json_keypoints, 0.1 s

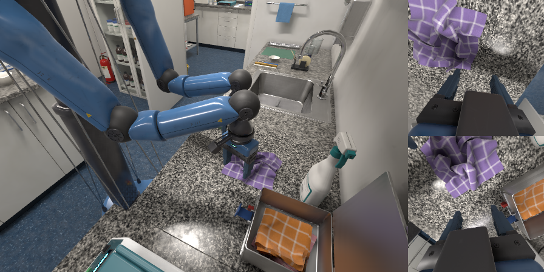R 569 -37 114, 4 0 -100, 91 -42 4, 68. L 514 142 89, 3 0 -100, -100 3 -3, 71. Base. Camera 614 -431 580, -28 70 -66, 93 38 1
{"right": {"points": [563.2, -37.5, 234.2, 528.7, -18.9, 112.6, 608.5, -55.8, 116.1]}, "left": {"points": [510.6, 142.1, 209.0, 468.5, 143.0, 87.8, 559.0, 140.5, 90.2]}, "base": [0.0, 0.0, 0.000]}

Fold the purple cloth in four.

{"right": {"points": [536.6, -2.2, 217.9, 498.0, 8.6, 96.5, 583.4, -12.5, 99.5]}, "left": {"points": [528.1, 151.6, 207.6, 486.3, 152.7, 86.4, 576.7, 150.2, 88.9]}, "base": [0.1, 0.0, 0.000]}
